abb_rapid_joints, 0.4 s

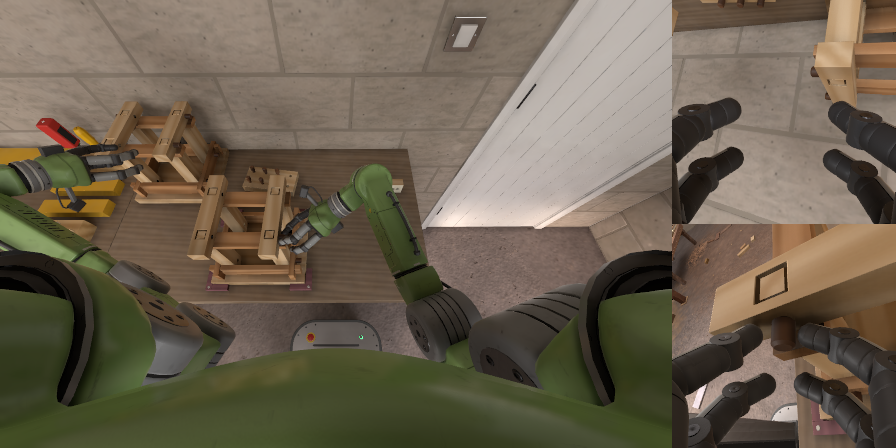R joints -20 -38 92 43 97 -118 81, 343 120 232, -31 78 -55, 86 -1 -50, 22, tips 18 -21 147, 18 17 146, -18 14 145, -18 -14 145. L joints 60 9 57 52 105 -128 -99, 511 521 350, 76 -38 -53, 36 92 -14, 55, tips 18 36 146, 18 -35 147, -18 -36 146, -18 36 146. Torso joints 786. Base. Head 0 63. Camera 95 2 812, 45 0 -89, 0 -100 0
T_ROB_R: MoveAbsJ [-19.6,-38.0,92.1,42.6,96.8,-117.7,80.8], vmax, fine, tool0;
T_ROB_R: g_MoveTo 21.6;
T_ROB_R: Set_thumb [18.4,-20.7,146.5];
T_ROB_R: Set_index [18.4,16.9,145.5];
T_ROB_R: Set_middle [-18.4,14.2,144.8];
T_ROB_R: Set_ring [-18.4,-13.8,145.2];
T_ROB_L: MoveAbsJ [60.1,9.2,57.2,52.0,105.4,-127.7,-99.0], vmax, fine, tool0;
T_ROB_L: g_MoveTo 55.1;
T_ROB_L: Set_thumb [18.1,35.7,146.3];
T_ROB_L: Set_index [18.4,-35.4,146.7];
T_ROB_L: Set_middle [-18.4,-35.9,146.2];
T_ROB_L: Set_ring [-18.4,36.0,146.2];
Set_torso [785.9];
Set_base [0.0,0.0,0.0];
Set_head [0.0,63.0];

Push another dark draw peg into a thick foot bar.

T_ROB_R: MoveAbsJ [-18.8,-37.5,93.1,41.8,97.8,-119.3,82.0], vmax, fine, tool0;
T_ROB_R: g_MoveTo 37.0;
T_ROB_R: Set_thumb [18.4,-23.3,146.5];
T_ROB_R: Set_index [18.4,30.5,146.8];
T_ROB_R: Set_middle [-18.4,23.1,146.8];
T_ROB_R: Set_ring [-18.4,-23.3,146.7];
T_ROB_L: MoveAbsJ [60.0,9.3,57.1,51.9,105.3,-127.7,-99.0], vmax, fine, tool0;
T_ROB_L: g_MoveTo 55.4;
T_ROB_L: Set_index [18.4,-35.2,146.7];
T_ROB_L: Set_middle [-18.4,-36.2,146.2];
T_ROB_L: Set_ring [-18.4,36.3,146.2];
Set_base [-0.1,-0.1,0.0];
